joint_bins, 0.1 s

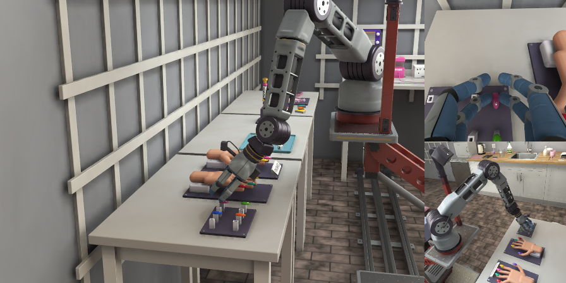R joints -62 56 105 87 -34 59, 645 469 65, 64 -1 -77, 0 -100 1, 11, tips 18 -14 145, 18 13 145, -18 13 145, -18 -14 145. Torso joints 500. Camera 324 1876 606, 23 -94 -26, -97 -23 -2

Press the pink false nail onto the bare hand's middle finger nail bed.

128 129 128 127 128 129 6 128 133 126 128 118 125 128 119 125 128 136 125 128
